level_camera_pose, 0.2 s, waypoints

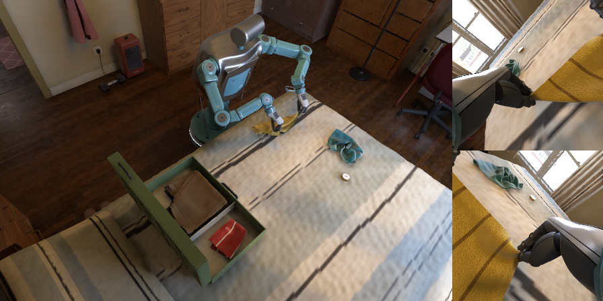R 413 1320 1212, 5 100 -4, 73 -6 -68, 0, tips 16 33 124, 25 44 124, 5 46 125. L 593 1314 1368, 3 100 -5, -54 6 84, 0, tips 15 -43 125, 21 -53 126, 5 -43 123. Base. Camera 1409, 6 79 61, 100 -7 0
R603830553505600496573494432000t500500500i500500500m500500500 L648829592503600495446506584000t500500500i500500500m500500500 B500500500

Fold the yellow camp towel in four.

R603823552508599493573489432000t501518494i494491496m500495497 L648822591506599491446510584000t503479492i498515494m500502499
